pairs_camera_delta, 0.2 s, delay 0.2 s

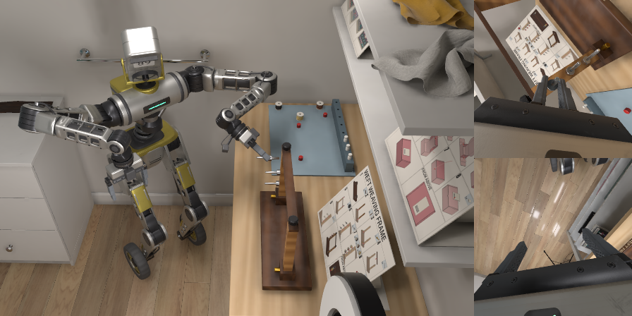R -364 103 1598, 0 73 68, 79 -42 45, 110. L 109 -2 1733, 72 69 -3, 2 3 100, 20. Base. Camera 1437, 0 -73 -68

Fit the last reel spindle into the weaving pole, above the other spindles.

R: position x=+0 y=+0 z=+0 | L: position x=+4 y=+8 z=+0 rotation rx=+0.0 ry=+0.2 rz=+0.2 grip=-19
